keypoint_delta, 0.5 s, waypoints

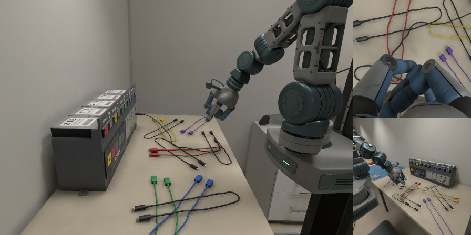R 136 290 834, -46 87 19, 39 1 92, 0, tips 0 -2 153, -23 0 96, 0 12 154, 16 0 126. Base. Camera 434, 1 33 95, 100 -3 0

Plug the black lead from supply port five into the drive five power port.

R505583463500500502501500502t500508495i499500501m500493496r504500495 B500500500
